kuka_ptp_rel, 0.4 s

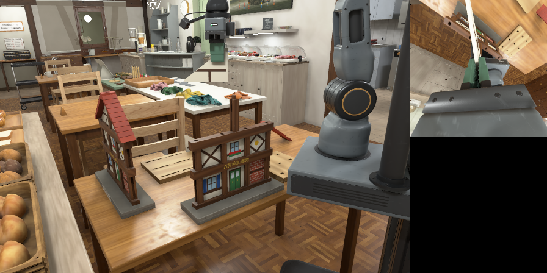R joints -24 0 96 0 84 8, 404 155 458, 1 0 -100, 28 -96 1, 5. Torso joints 515. Base. Camera 25 930 521, 46 -82 -33, -88 -47 -4

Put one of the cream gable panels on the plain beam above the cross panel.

PTP_REL {A1 -3.39, A2 -0.96, A3 4.10, A4 0.23, A5 -3.02, A6 -7.17}
GRIP(0.0)
